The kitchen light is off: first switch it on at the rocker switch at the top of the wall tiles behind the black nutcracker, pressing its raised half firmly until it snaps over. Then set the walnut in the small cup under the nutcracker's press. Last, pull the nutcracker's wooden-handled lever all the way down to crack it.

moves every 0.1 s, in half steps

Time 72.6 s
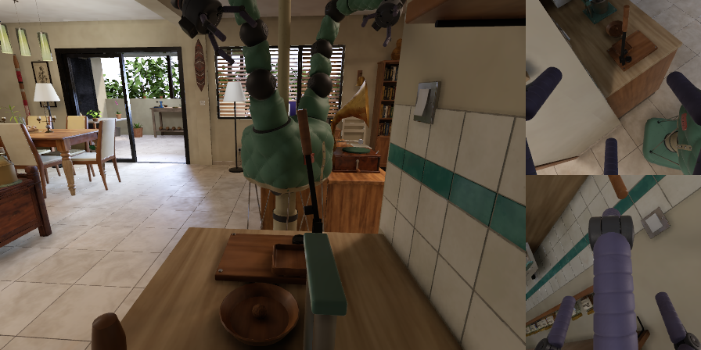C517 R484475428571563468542499591102e474408523 L595452507454557432411475538102e586409627

R500496503500500500460 L500498503
R506498503497498500460
R513502501493496502460
R531510499487490505460
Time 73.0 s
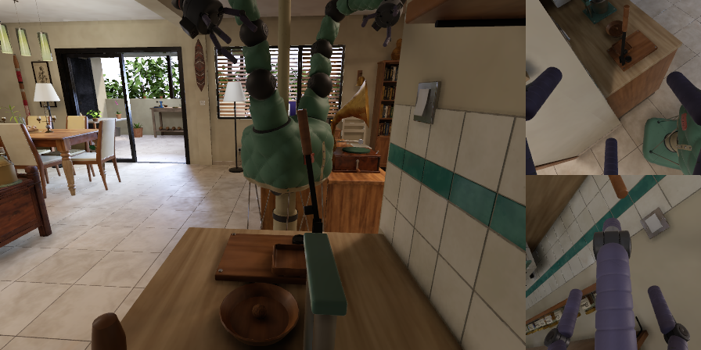C517 R484475427571563468541500591085e474408523 L595452507454557432411475538102e586409627

R549518494479482508460
R568524492471476511460 L500496506
R580528487464472513460
R587532488461470513460
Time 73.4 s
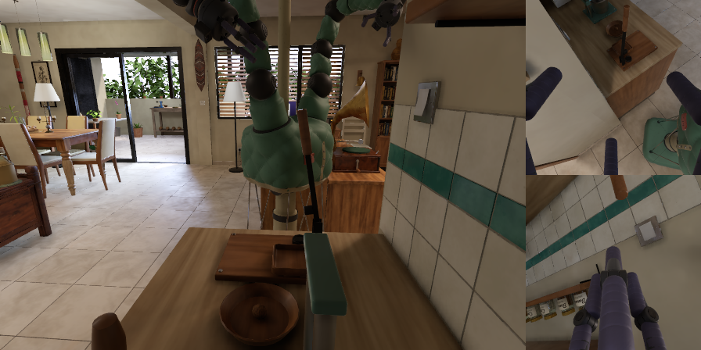C517 R495480425572562467529516594018e474408523 L596452507454557432411475538102e586409627

R591534486460468514472
R591534486458468513500
R591536486458466513500
R591534486458466513500
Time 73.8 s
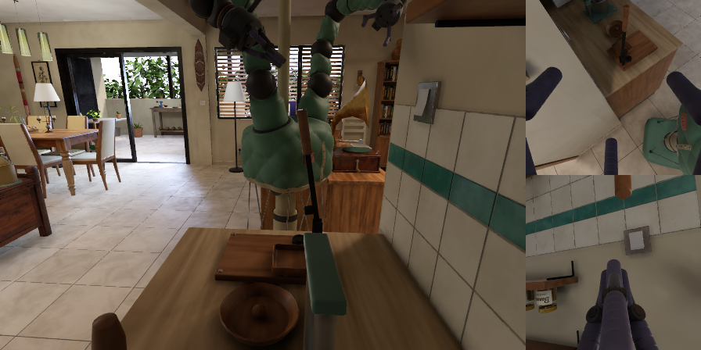C517 R509485423573560467510538592002e473410522 L596452507454557432411475538102e586409627

R591534486460468514500
R591534486460468514500
R593536488460468514500
R591534486458468513500
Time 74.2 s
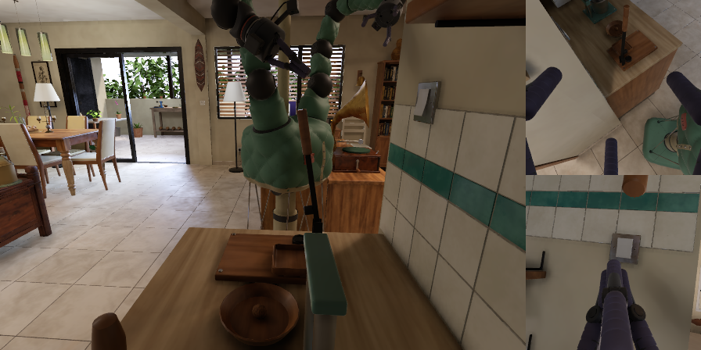C517 R523491420574558467491557582002e473412517 L596452507454557432411475538102e586409627

R593534485458468513500
R593534485458468513500
R591534486458466513500
R591536486460466514500
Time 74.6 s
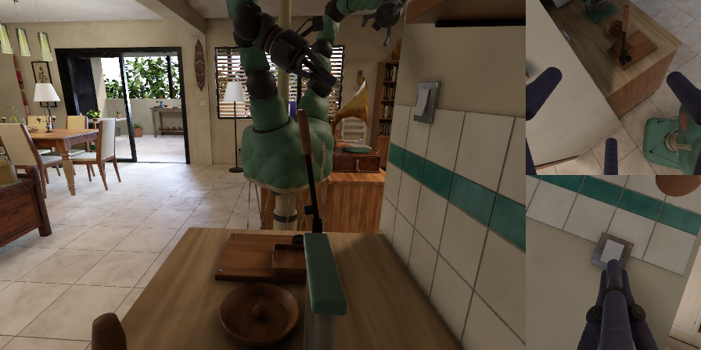C517 R536497418576557468476571567002e475416511 L596452507454557432411475538102e586409627

R591534486460468514500
R593536485460468514500
R593536485458468513500
R598538482459468512500
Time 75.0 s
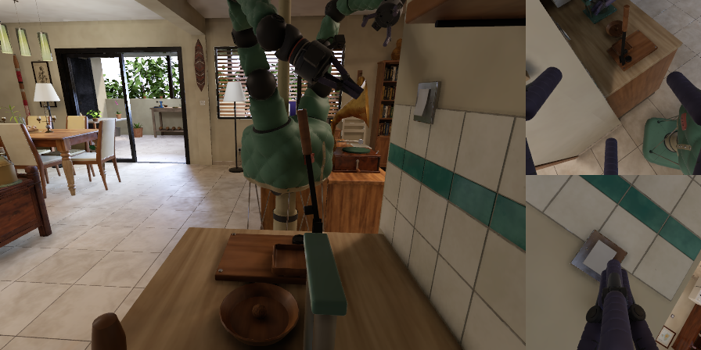C517 R552503415577556469458581541002e479420503 L596452507454557432411475538102e586409627

R605544480462470511500
R612550476469476510500
R614554474476482508500
R604546476
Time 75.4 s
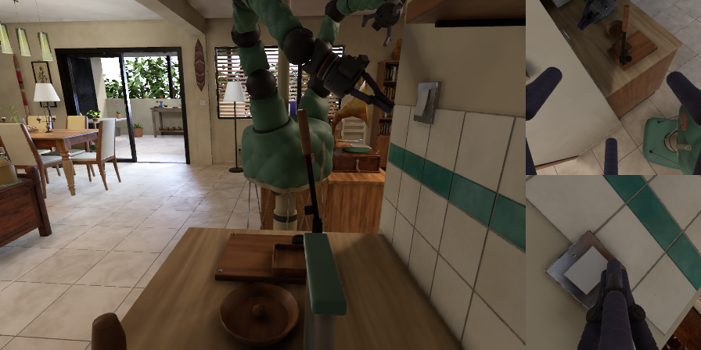C517 R569511411578555471449583522002e486427494 L596452507454557432411475538102e586409627

R590532482
R570516489496498499500
R552504494
R534498499499500499500
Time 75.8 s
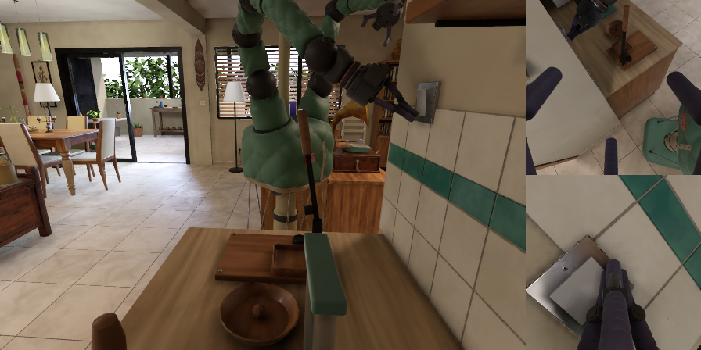C517 R580515409579554471449584519002e493432488 L596452507454557432411475538102e585409627

hold
hold
L506500500
R517496499
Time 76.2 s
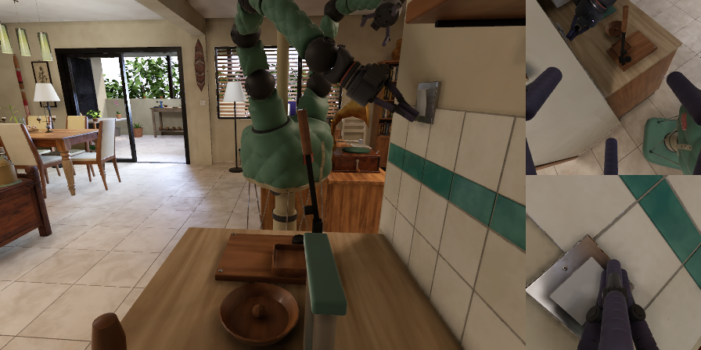C517 R580515409578554470449584519002e493432487 L595452507454557432411475538102e586409627

hold
hold
R508496500
R496494502
R472492498
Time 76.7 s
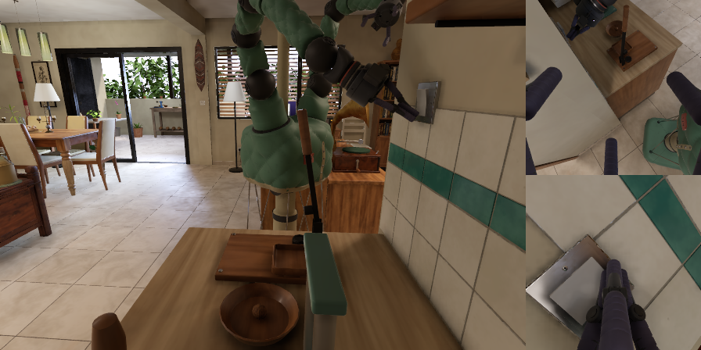C517 R580515409579555471449584519002e493432487 L595452507454557432411475538102e586409627

R440490494500502500540
R411496472500508500540 L497496506
R397504443500516500540
R395520416501522501540 L495496506
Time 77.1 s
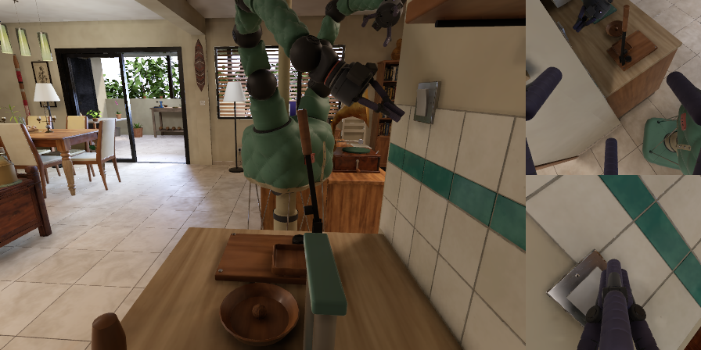C517 R568515404577554467450584521007e489431489 L596452507454557432411475538102e586409627

R397536402501528501540
R397550402501530501532 L501498499
R399562412501532501500 L503498500
R396570423501534501500
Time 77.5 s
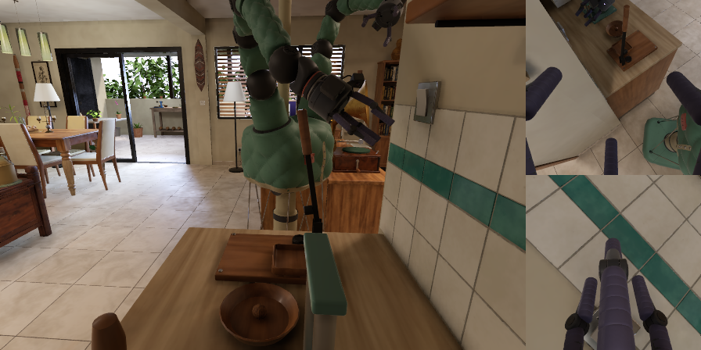C517 R552523389571555456453583530046e486437483 L596452506454557432411474538102e586409627

R394578432501536501500
R393586442500536503500
R393592448500536503500
R395598457500536503500
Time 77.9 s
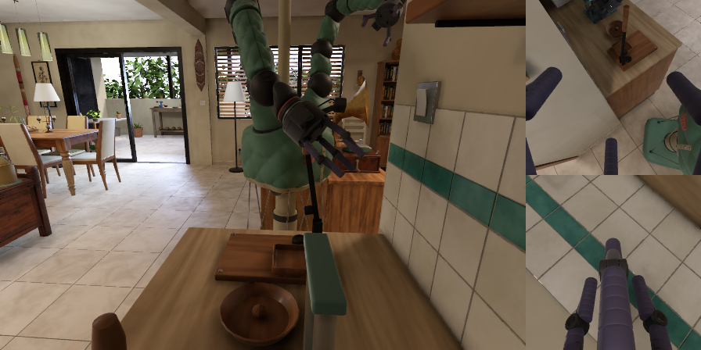C517 R536537379561556444459583539046e484445479 L596452507454557432411475538102e586409627

R395602463501536501500
R397604470501536501500
R400606476501534501500
R402608480500534503500
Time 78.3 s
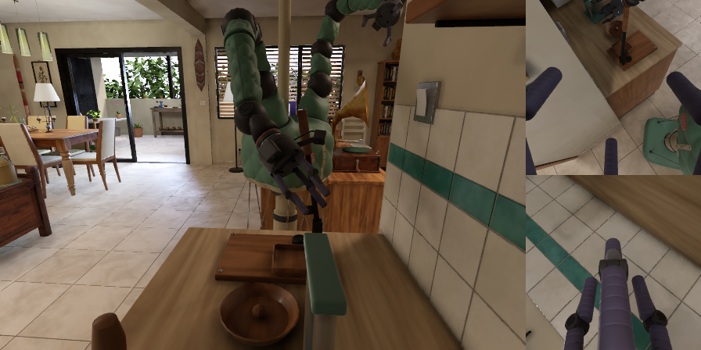C517 R520553373550557435466582546046e481457476 L596452507454557432411475538102e586409627

R402610485500534503500
R402614488500534503500
R403614492500534503500
R408610497501534501500
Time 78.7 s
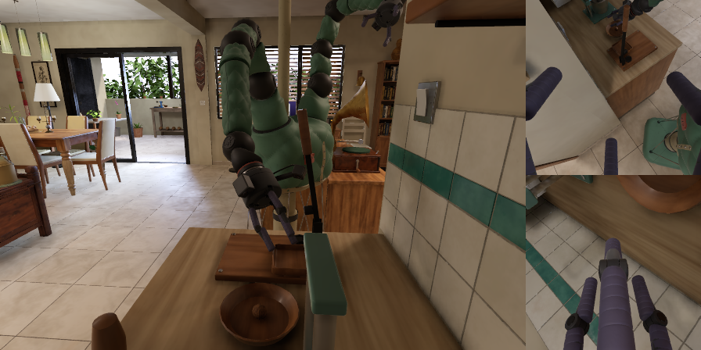C517 R507569371539558428473582551046e480471476 L596452507454557432411475538102e586409627

R414606499501532501500
R428588501501526501500
R446566502500520503500
R468538503
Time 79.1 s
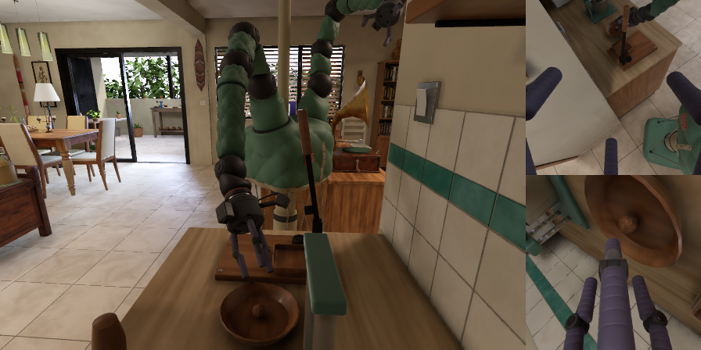C517 R495584370528559424481581556046e479484476 L595452507454557432411475538102e586409627

R483518503499508501500
hold
hold
R500496503500500500500
